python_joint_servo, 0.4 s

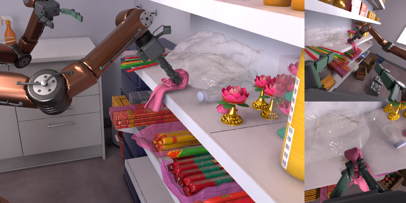R joints 77 43 -25 64 -133 86 20, 845 -246 1119, 63 0 -78, 1 -100 0, 12. L joints 41 54 15 116 -81 76 -14, 513 174 1264, 50 -81 -30, -86 -50 -7, 138. Torso joints 359. Camera 413 -1279 1491, 29 87 -39, 95 -31 1
right.servo_j([1.348, 0.754, -0.437, 1.118, -2.328, 1.502, 0.344])
right.gripper.move(0.012)
left.servo_j([0.716, 0.946, 0.256, 2.021, -1.420, 1.326, -0.246])
left.gripper.move(0.138)
torso.move(0.359)

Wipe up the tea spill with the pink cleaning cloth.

right.servo_j([1.404, 0.668, -0.480, 1.055, -2.360, 1.500, 0.391])
right.gripper.move(0.007)
left.servo_j([0.716, 0.947, 0.256, 2.020, -1.421, 1.326, -0.246])
